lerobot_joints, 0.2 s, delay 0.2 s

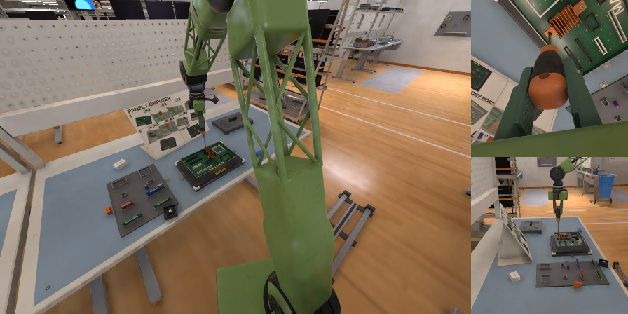R joints -19 24 102 0 54 -77, 739 234 212, 0 0 -100, -99 -10 0, 31. Torso joints 550. Base. Camera 23 181 618, 74 -12 -66, -16 -99 0
{"j1.pos": -19.0, "j2.pos": 23.5, "j3.pos": 102.2, "j4.pos": 0.0, "j5.pos": 54.3, "j6.pos": -76.8, "grip.pos": 30, "t1.pos": 549.7, "forward.pos": 0.0, "left.pos": 0.0, "turn_left.pos": 0.0}

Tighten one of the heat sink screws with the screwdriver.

{"j1.pos": -19.0, "j2.pos": 23.6, "j3.pos": 102.3, "j4.pos": 0.0, "j5.pos": 54.0, "j6.pos": -37.9, "grip.pos": 21, "t1.pos": 549.5, "forward.pos": 0.0, "left.pos": -0.1, "turn_left.pos": 0.0}
